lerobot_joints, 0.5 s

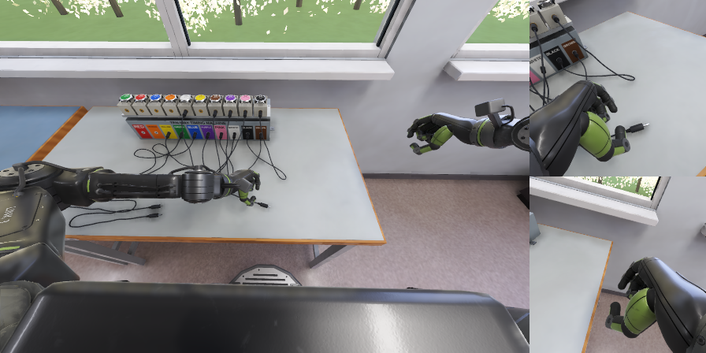R joints 96 92 -96 108 92 -42 32, 470 -406 192, 14 40 -90, 98 -17 8, 12, tips 17 27 106, 17 67 108, 7 43 74, -10 41 66, -21 39 59. L joints 67 47 -95 131 30 -55 92, 365 33 55, -12 -40 -91, -97 25 2, 13, tips 17 -27 106, 17 -67 108, 7 -44 75, -10 -40 66, -21 -39 59. Torso joints 451. Base. Head 1 56. Camera 94 -1 558, 56 1 -83, 2 -100 0
{"right_j1.pos": 95.5, "right_j2.pos": 92.2, "right_j3.pos": -96.1, "right_j4.pos": 107.5, "right_j5.pos": 91.6, "right_j6.pos": -41.8, "right_j7.pos": 31.7, "right_grip.pos": 13, "right_thumb_x.pos": 17.2, "right_thumb_y.pos": 27.5, "right_thumb_z.pos": 106.4, "right_index_x.pos": 17.3, "right_index_y.pos": 66.6, "right_index_z.pos": 107.8, "right_middle_x.pos": 6.7, "right_middle_y.pos": 43.3, "right_middle_z.pos": 74.3, "right_ring_x.pos": -10.0, "right_ring_y.pos": 40.6, "right_ring_z.pos": 66.0, "right_little_x.pos": -21.2, "right_little_y.pos": 39.5, "right_little_z.pos": 59.3, "left_j1.pos": 66.8, "left_j2.pos": 47.4, "left_j3.pos": -95.0, "left_j4.pos": 131.2, "left_j5.pos": 30.0, "left_j6.pos": -54.8, "left_j7.pos": 92.4, "left_grip.pos": 14, "left_thumb_x.pos": 17.1, "left_thumb_y.pos": -27.2, "left_thumb_z.pos": 106.5, "left_index_x.pos": 17.4, "left_index_y.pos": -67.0, "left_index_z.pos": 107.7, "left_middle_x.pos": 6.5, "left_middle_y.pos": -43.9, "left_middle_z.pos": 74.5, "left_ring_x.pos": -9.8, "left_ring_y.pos": -40.0, "left_ring_z.pos": 66.4, "left_little_x.pos": -21.1, "left_little_y.pos": -38.6, "left_little_z.pos": 59.3, "t1.pos": 451.1, "forward.pos": 0.0, "left.pos": 0.0, "turn_left.pos": 0.0, "pan.pos": 1.2, "tilt.pos": 55.6}

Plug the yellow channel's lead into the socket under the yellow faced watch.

{"right_j1.pos": 95.5, "right_j2.pos": 92.1, "right_j3.pos": -96.0, "right_j4.pos": 107.4, "right_j5.pos": 91.9, "right_j6.pos": -41.9, "right_j7.pos": 31.5, "right_grip.pos": 13, "right_thumb_x.pos": 17.0, "right_thumb_y.pos": 27.8, "right_thumb_z.pos": 106.3, "right_index_x.pos": 17.1, "right_index_y.pos": 67.2, "right_index_z.pos": 107.8, "right_middle_x.pos": 6.7, "right_middle_y.pos": 43.4, "right_middle_z.pos": 74.4, "right_ring_x.pos": -10.1, "right_ring_y.pos": 40.5, "right_ring_z.pos": 65.4, "right_little_x.pos": -20.9, "right_little_y.pos": 39.5, "right_little_z.pos": 59.3, "left_j1.pos": 62.7, "left_j2.pos": 46.7, "left_j3.pos": -96.0, "left_j4.pos": 129.3, "left_j5.pos": 25.7, "left_j6.pos": -53.0, "left_j7.pos": 92.3, "left_grip.pos": 14, "left_thumb_x.pos": 17.2, "left_thumb_y.pos": -27.0, "left_thumb_z.pos": 106.5, "left_index_x.pos": 17.3, "left_index_y.pos": -67.0, "left_index_z.pos": 107.7, "left_middle_x.pos": 6.5, "left_middle_y.pos": -43.9, "left_middle_z.pos": 74.7, "left_ring_x.pos": -9.9, "left_ring_y.pos": -39.8, "left_ring_z.pos": 66.3, "left_little_x.pos": -20.9, "left_little_y.pos": -38.6, "left_little_z.pos": 59.3, "t1.pos": 451.1, "forward.pos": 0.0, "left.pos": 0.1, "turn_left.pos": 0.0, "pan.pos": 1.2, "tilt.pos": 55.5}
